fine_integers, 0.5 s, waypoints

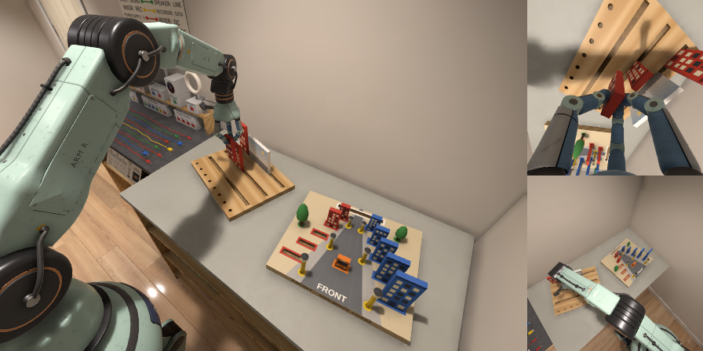R 594 184 199, -1 1 -100, 98 -22 -2, 9, tips 0 -16 147, 7 8 144, -6 9 144. Base. Camera 98 -377 683, 57 47 -67, 62 -79 -3
59356,18445,19905,-24392,-19576,107,868,0,-1594,14734,696,841,14449,-555,851,14434,0,0,0

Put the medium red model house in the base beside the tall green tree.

57696,617,23506,-22814,-21221,308,0,0,18,13919,-104,-159,13849,345,-349,13734,0,-10,0
